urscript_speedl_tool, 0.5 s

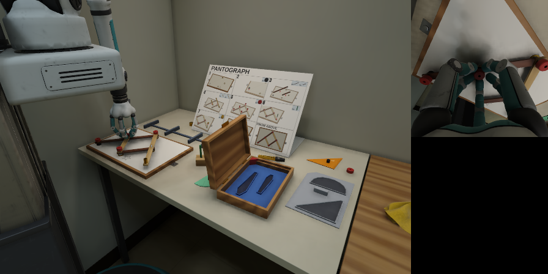R -360 433 962, 0 100 0, 63 0 -77, 25, tips 0 -21 146, 20 -7 146, 13 17 147, -12 17 147, -19 -6 145. Base. Camera 1266, -1 43 90, 100 2 0

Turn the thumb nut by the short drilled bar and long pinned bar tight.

speedl(in_tool([0.000, 0.000, -0.001, 0.00, 0.00, -1.97]), a=5)
rq_move(211)
set_thumb([0.000, -0.002, 0.000])
set_index([0.002, 0.000, 0.002])
set_middle([0.000, 0.000, 0.000])
set_ring([0.000, 0.000, 0.000])
set_little([-0.002, -0.002, 0.002])
set_base([0.000, 0.000, 0.000])
